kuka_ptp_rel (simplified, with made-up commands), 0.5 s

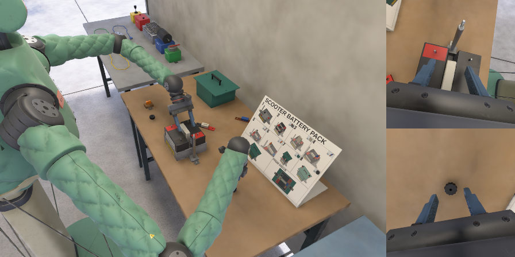R joints 42 59 -55 107 -114 89 -75, 703 -390 58, 0 0 -100, 90 43 0, 54. L joints 70 38 -88 116 -103 53 -13, 639 -61 143, 2 -58 -82, -100 -2 -1, 62. Torso joints 809. Base. Camera 223 -990 1018, 33 68 -66, 90 -44 -1

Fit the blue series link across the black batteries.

L: PTP_REL {A1 0.61, A2 -1.19, A3 2.33, A4 -2.52, A5 -13.20, A6 2.30, A7 26.06}
